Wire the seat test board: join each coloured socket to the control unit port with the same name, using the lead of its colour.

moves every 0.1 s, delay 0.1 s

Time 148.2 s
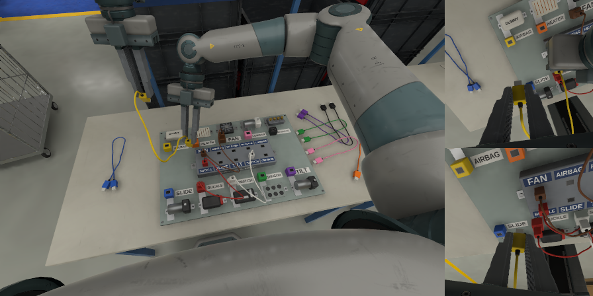C558 R476622339489585449598499479019e565550358 L447587350499597476600500494019e387505309 E489557

R559506520496479500500 L484572505484490501500
R548527516496479500500 L492573508484490500500
R535544511496480499500 L500573510484491500500
R521553506497482499500 L505574510484490499500e530563529
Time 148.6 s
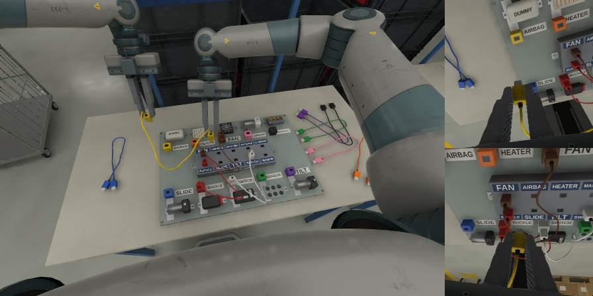C558 R493625345501583444600500501019e573552357 L442610352502591458600500505019e387522317 E489557

R511553502498484499500 L507573510485491499500
R506544500499489500500 L506568506486491498500
R503533499 L504561503489493498500
R501520499 L502549501493495499500
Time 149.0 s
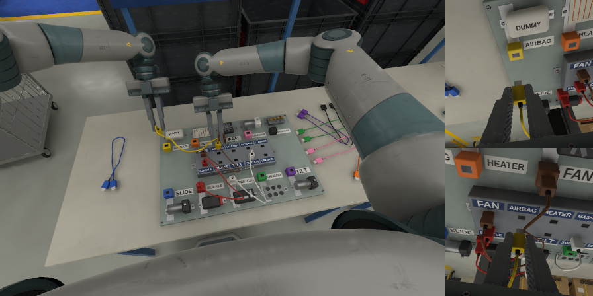C558 R498641346511581442598499517019e568561356 L444633355509582443599500515019e397542325 E489557

L500537499
L500523499
hold
hold
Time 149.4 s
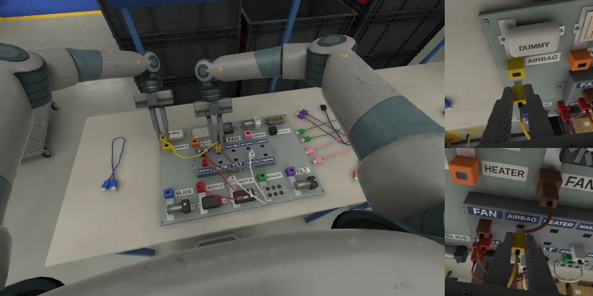C558 R497644346511581443598500518019e567565356 L444645356511579440598500518019e401554327 E489557

hold
hold
hold
hold
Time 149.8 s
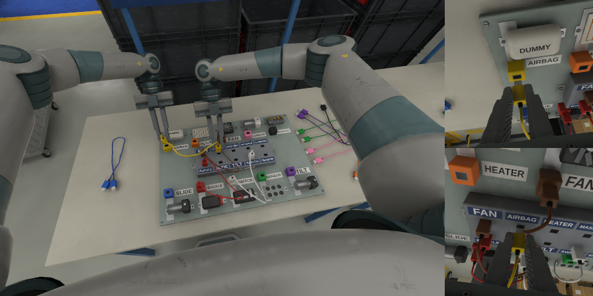C558 R497644346511581443598500518019e567565356 L444645356511579440598500519019e401555327 E489557

hold
hold
L499499499
hold
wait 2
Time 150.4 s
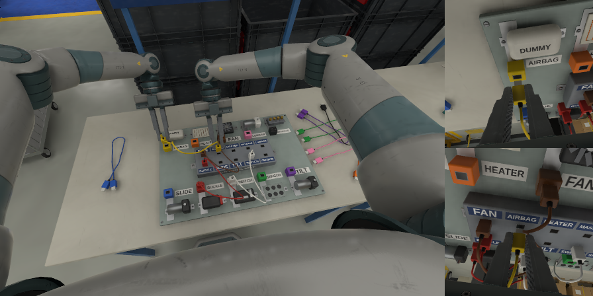C558 R497644346511581443598500518019e567565356 L444645356511579440598500519019e401555327 E489557

hold
R501502498 L500502498499500500500
R502506498 L501505497
R502508498 L501508497
R501509499 L501509498
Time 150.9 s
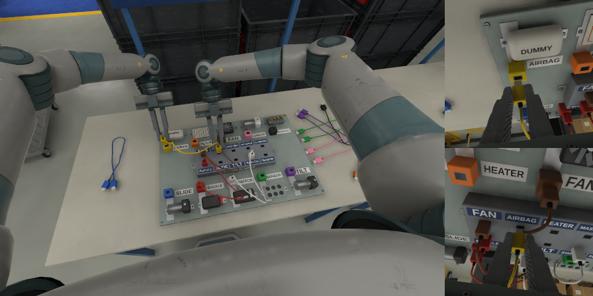C558 R498645346511581443598500518019e567565356 L444646356511579439598500519019e402556327 E489557

R500508499 L500508499
R500507498501500500500 L500506499
hold
hold
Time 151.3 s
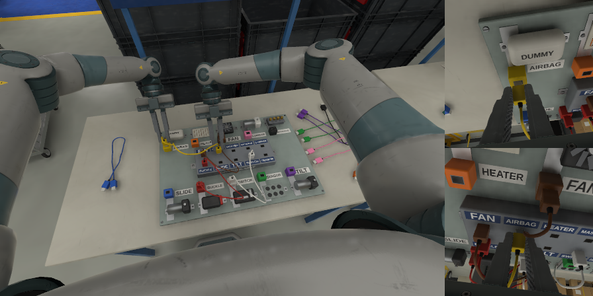C558 R498647346511581443598500518019e566566356 L444649356511579439598500519019e402558328 E489557

L500503498500500500500
hold
hold
hold
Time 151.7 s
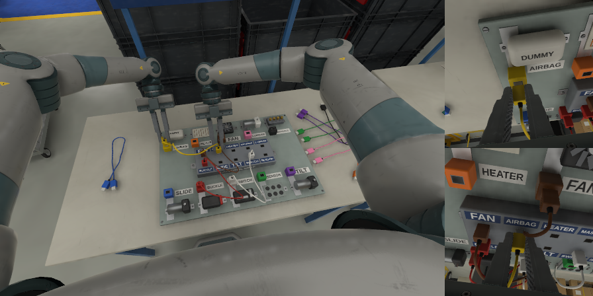C557 R498647346511581443598500518019e566566357 L444649356512579439598500519019e403558328 E489557

R501508499 L500504498
R501511499 L500507498
R501515499 L500511498
R501518499 L500513498
R501519498
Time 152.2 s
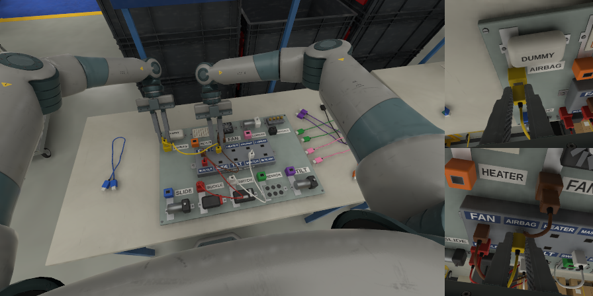C557 R498647347511581442598500518019e566567357 L444650357512579439598500519019e403559329 E489557

R501512498
R501504498 L500501498
R501499499 L500496498
R501497499 L500495498
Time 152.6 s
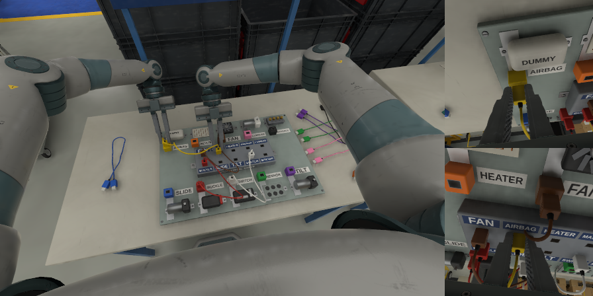C557 R497650347511581442598500518019e566568357 L444651357511578438598500519019e404561329 E489557

hold
hold
hold
L500495498
